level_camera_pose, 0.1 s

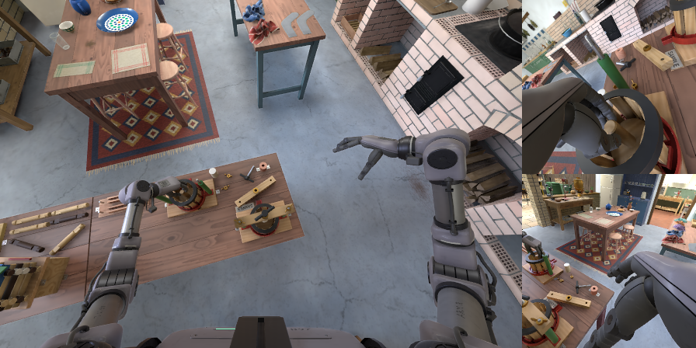R 292 523 245, -42 87 -25, -51 0 86, 96, tips 15 -12 123, 26 105 124, 5 106 125, -16 106 122, -40 102 103. L -395 843 232, 7 100 0, -74 6 -67, 17, tips 15 -31 125, 22 -64 126, 5 -61 125, -12 -43 56, -28 -40 50. Base. Head 0 69. Camera 981, 0 93 36, 100 0 0
R573631311458587475449500586096t500500500i500500500m500500500r500500500l500500500 L401711308507600500426506433017t500500500i500500500m500500500r500500500l500500500 B500500500 E500500

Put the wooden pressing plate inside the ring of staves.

Lt500499500i500499500m500499500l500501501
